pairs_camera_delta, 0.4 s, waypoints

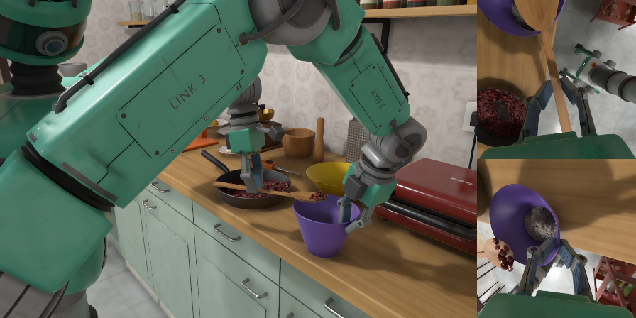R 217 127 731, -17 79 59, 50 59 -63, 6. L 37 61 826, 16 97 18, -46 23 -86, 16. Base. Camera 469, -2 -94 -34

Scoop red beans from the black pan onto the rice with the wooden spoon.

R: position x=+0 y=+0 z=+0 grip=-6 | L: position x=-1 y=-12 z=-9 rotation rx=-9.9 ry=-7.2 rz=+12.2 grip=-16
